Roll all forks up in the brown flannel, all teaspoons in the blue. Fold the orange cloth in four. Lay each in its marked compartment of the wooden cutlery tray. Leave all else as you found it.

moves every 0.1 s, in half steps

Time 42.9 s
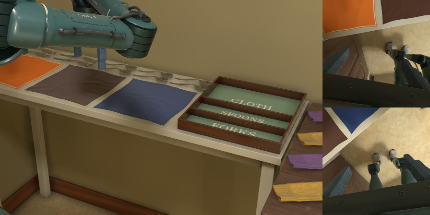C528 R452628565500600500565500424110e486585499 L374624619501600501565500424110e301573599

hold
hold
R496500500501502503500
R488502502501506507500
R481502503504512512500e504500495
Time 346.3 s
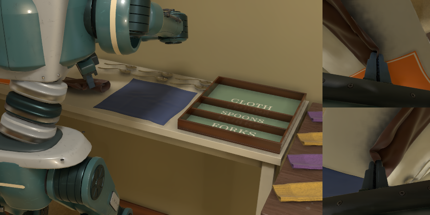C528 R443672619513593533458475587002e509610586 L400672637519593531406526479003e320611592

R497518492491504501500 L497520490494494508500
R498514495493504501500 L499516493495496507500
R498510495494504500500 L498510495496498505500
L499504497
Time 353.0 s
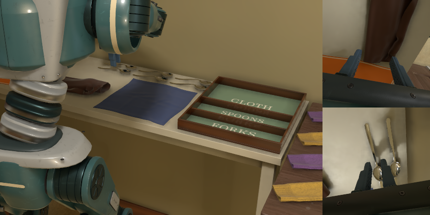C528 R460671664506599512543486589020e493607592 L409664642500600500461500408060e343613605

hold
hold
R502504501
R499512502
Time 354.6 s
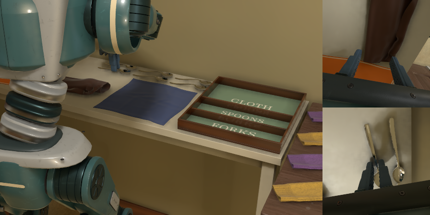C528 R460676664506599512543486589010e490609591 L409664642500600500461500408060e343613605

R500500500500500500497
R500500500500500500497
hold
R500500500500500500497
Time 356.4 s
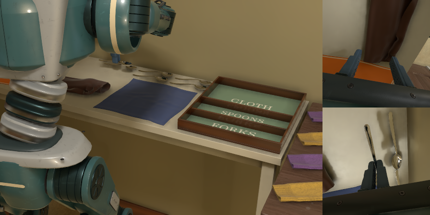C528 R462666659506599513543486589005e501606590 L409664642500600500461500408060e342613605

R537488425
R545488412497500501500
R547490407
R546494409
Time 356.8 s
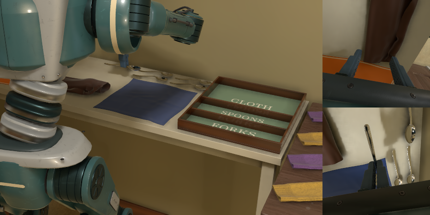C528 R471663641506599513543486589005e521609581 L409664642500600500461500408060e343613605

R543498412496502500500
R537502416e562498450
R534508417497500501500
R534514417495500502500
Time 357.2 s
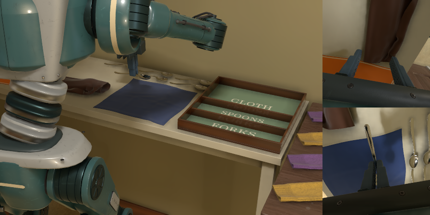C528 R479663624506599511544487589005e536609569 L409664642500600500461500408060e343613605

R533520414495500502500
R531522420
R527524429497500501500
R520522446
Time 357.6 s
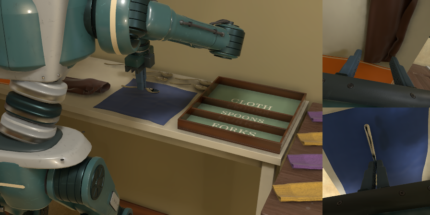C528 R486667607504599509544490589005e545609556 L409664642500600500461500408060e342613605

R513522464497500501500
R508520481
R503518493
R502516496
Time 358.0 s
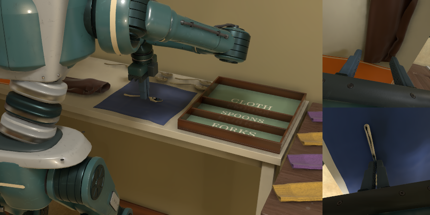C528 R488672600504600508544491589005e547610551 L409664642500600500461500408060e342613605

R501516498
R500512500
R500508500
hold
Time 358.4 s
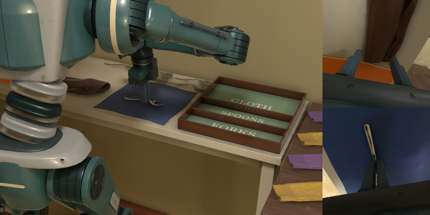C528 R489675599504600508544491589005e547611551 L409664642500600500461500408060e343613605

hold
R500500500
hold
R500500500500500500511
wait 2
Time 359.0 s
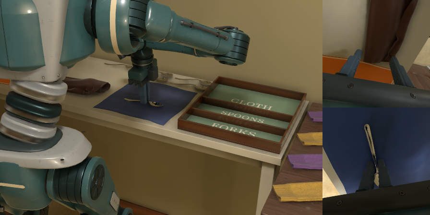C528 R489675599504600508544491589014e547611551 L409664642500600500461500408060e343613605

hold
hold
hold
hold
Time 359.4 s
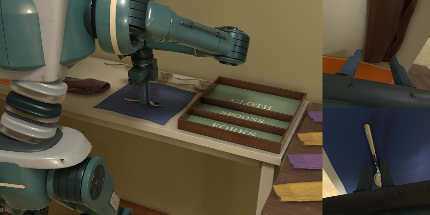C528 R489675599504600508544491589016e547611551 L409664642500600500461500408060e343613605

R500492500
R498484499
R499478497
R499474497500500500503
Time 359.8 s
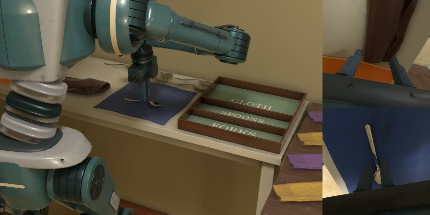C528 R488673599504600508544491589016e547610551 L409664642500600500461500408060e343613605

R501476498
R500482500
hold
hold
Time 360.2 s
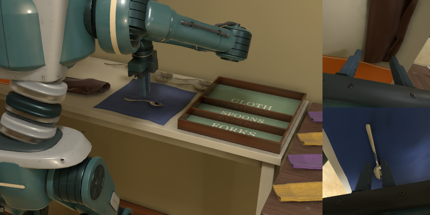C528 R488668599504600508544491589019e548609551 L409664642500600500461500408060e343613605

R500500500
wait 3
R496498509
R491494522
R484490539503500499500
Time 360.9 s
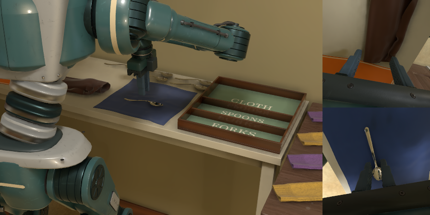C528 R488668600504600508544491590019e547609553 L409664642500600500461500408060e343613605

R480488554503500497500
R476486568505500498500e468498552
R473484577505500498500e461494558
R470486583506500496500
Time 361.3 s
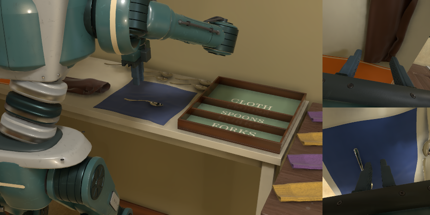C528 R483665613505599511544488589019e539609564 L409664642500600500461500408060e343613605

R470488585506500496500
R471490581505500498500
R473492577507500499500
R473498577507500499500
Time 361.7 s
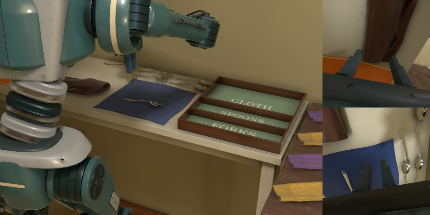C528 R476662633508599515543483589019e528609576 L409664642500600500461500408060e343613605

R472502579505500498500
R474504584506500496500
R473508588508500497500
R473510588507498499500
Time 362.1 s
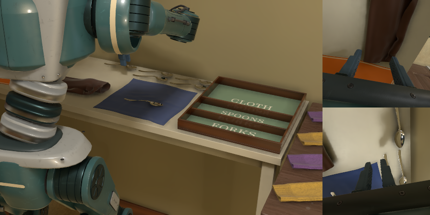C528 R469664652510598518543479588019e514608585 L409664642500600500461500408060e343613605

R474510584507498499500
R478512575506500496500
R481512563505500498500
R488512545504500500500
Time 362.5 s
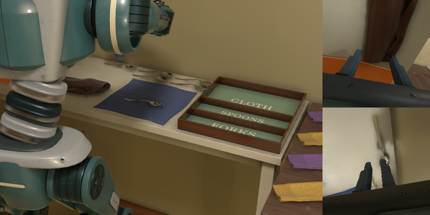C528 R465666667511597521542476587019e496605592 L409664642500600500461500408060e343613605

R495514528
R500516515503500499500
R501518507
R501518503
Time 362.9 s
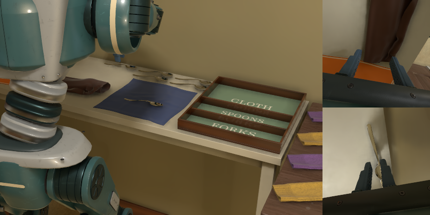C528 R463669672511597523542474587019e490605593 L409664642500600500461500408060e343613605

R501514503
hold
R500502500
hold
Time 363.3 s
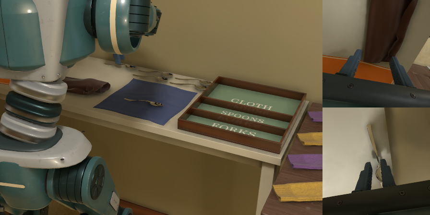C528 R463671672511597523542474587019e489606593 L409664642500600500461500408060e343613605

hold
R501504503
R503510503
R502516505
R503518508
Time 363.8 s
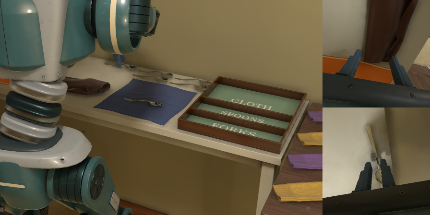C528 R464673673511597523542474587019e487607593 L409664642500600500461500408060e343613605

R504516506
R503512503
hold
R499502502
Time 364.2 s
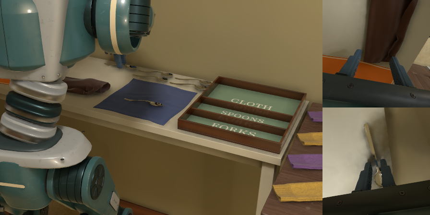C528 R465676674511597523542474587019e484607593 L409664642500600500461500408060e343613605

hold
R500500500500500500496
hold
R500500500500500500496
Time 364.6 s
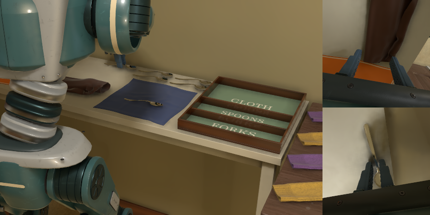C528 R465676674511597523542474587015e484607593 L409664642500600500461500408060e343613605

hold
R500500500500500500497
hold
R500500500500500500497
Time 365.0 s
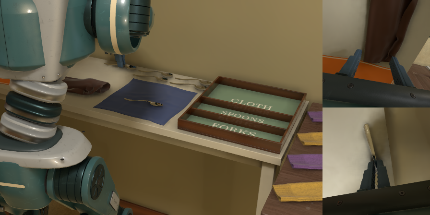C528 R465676674511597523542474587007e484607593 L409664642500600500461500408060e343613605

hold
hold
hold
hold
R500500500500500500505
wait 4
R499488497
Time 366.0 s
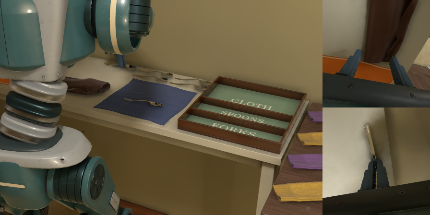C528 R465676674511597523542474587005e484607593 L409664642500600500461500408060e343613605

R497474497
R498464495
R496462488
R500468478e543492500
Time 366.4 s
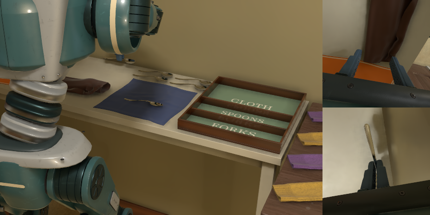C528 R464669673512597523542474587005e490606593 L409664642500600500461500408060e343613605

R504476469e552494493
R513480451497500501500e569502485
R522482436e583504476
R530484422495500502500e586508468
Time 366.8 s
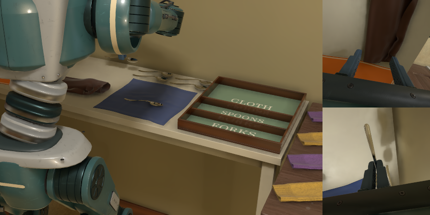C528 R467663660511597523542475587005e505605590 L409664642500600500461500408060e342613605

R534486412
R536490407495500502500
R536492407495500502500
R534496412495500502500
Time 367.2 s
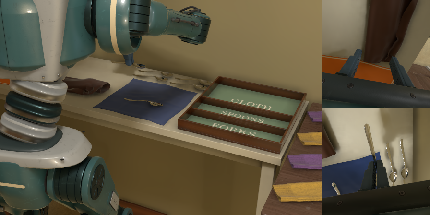C528 R475661640510597520542478588005e524607580 L409664642500600500461500408060e342613605

R530500415495500502500
R528508410495502502500
R531512403495502502500
R532518401495500502500e556498437
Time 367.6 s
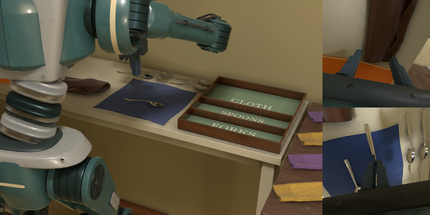C528 R482663620508598517543481588005e537609568 L409664642500600500461500408060e342613605

R531520403495500502500
R527522412495500502500
R522522425
R515522448497500501500
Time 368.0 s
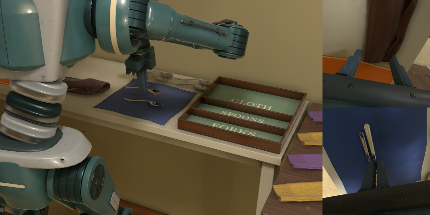C528 R488667602507599515543483589005e546608554 L409664642500600500461500408060e342613605

R510520470
R505518487
R500518496
R500518500
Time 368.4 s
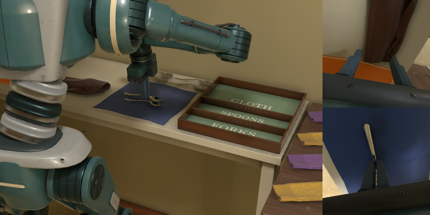C528 R489671599507599514543484589005e548609551 L409664642500600500461500408060e342613605

R499516502
R499512502
R500508500
R500504500
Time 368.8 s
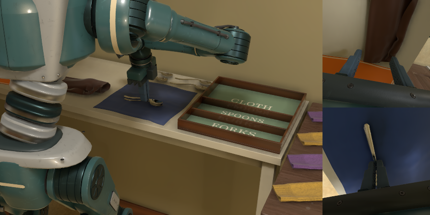C528 R489674600507599514543484589005e547610551 L409664642500600500461500408060e343613605

hold
R500500500
hold
R500500500498500499511
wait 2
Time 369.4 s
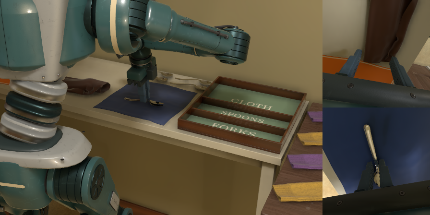C528 R489674600507599514543485589016e547611551 L409664642500600500461500408060e343613605

hold
hold
hold
R500494500
R501486498
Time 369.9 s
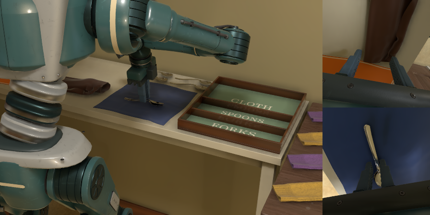C528 R489673600507599514543485589016e547610551 L409664642500600500461500408060e343613605

R499478497
R499476497500500500503
R500478500
R500482500
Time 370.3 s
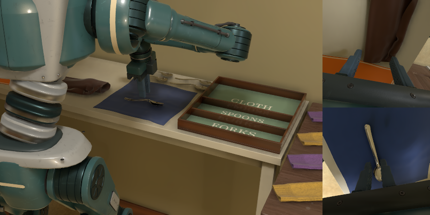C528 R489669599507599514543484589019e548609551 L409664642500600500461500408060e343613605

hold
hold
R500500500
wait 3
R500496515499500502500
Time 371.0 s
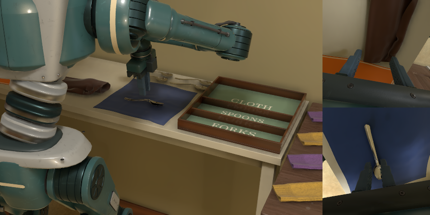C528 R489667599507599514543485589019e548608551 L409664642500600500461500408060e343613605

R501490535497500503500
R502484557495500502500
R506480576493500501500
R505482584492500503500
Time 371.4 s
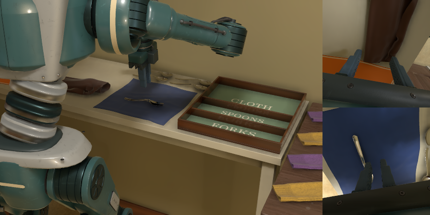C528 R489665608505599511544488589019e545607558 L409664642500600500461500408060e343613605

R505488584
R506498585
R507506587500500500500e466492547
R507512587
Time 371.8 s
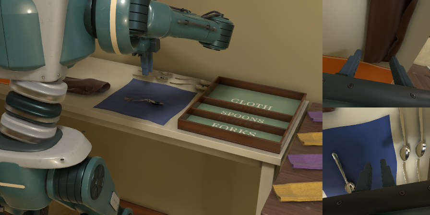C528 R490663630504600507544492590019e537606569 L409664642500600500461500408060e343613605

R508516585
R507518572
R507518552
R507520531
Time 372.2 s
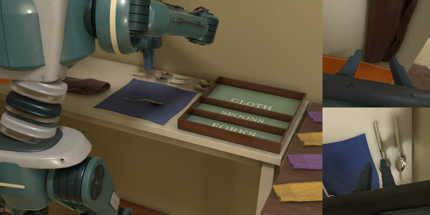C528 R492667645504600507544492590019e528607577 L409664642500600500461500408060e343613605

R507522516
R503520508
R503514503
hold
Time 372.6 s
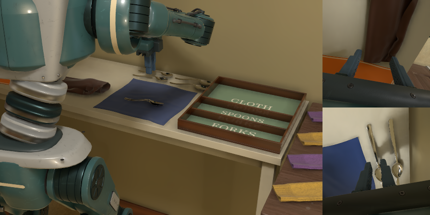C528 R492671648504600508544492590019e526608578 L409664642500600500461500408060e343613605

R500502500
hold
hold
R499504502
R501510503
